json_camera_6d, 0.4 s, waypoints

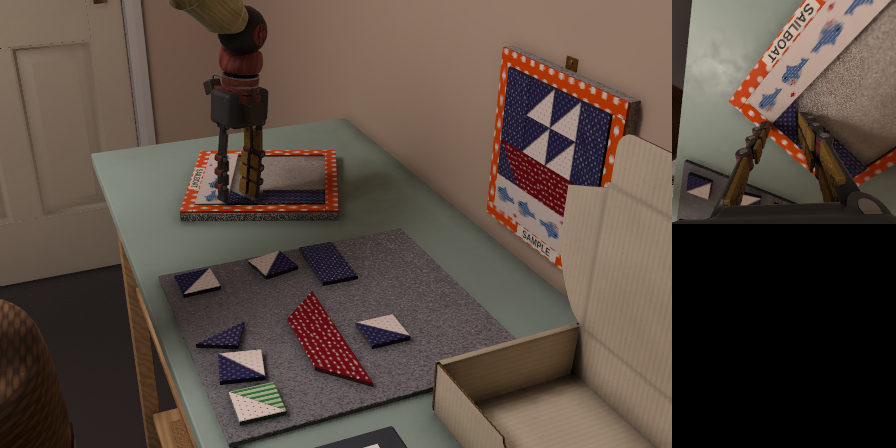R -177 -66 1437, -8 92 39, 69 -23 68, 47. Base. Camera 653, 0 -89 -46
{"arm": {"position": [-0.177, -0.066, 1.437], "rotation": [-0.718, -0.329, 0.614, 0.692, -0.233, 0.684], "gripper": 0.047}, "base": [0.000, 0.000, 0.000]}

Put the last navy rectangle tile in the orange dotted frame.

{"arm": {"position": [-0.166, -0.088, 1.411], "rotation": [-0.700, -0.346, 0.625, 0.713, -0.379, 0.589], "gripper": 0.047}, "base": [0.000, 0.000, 0.000]}
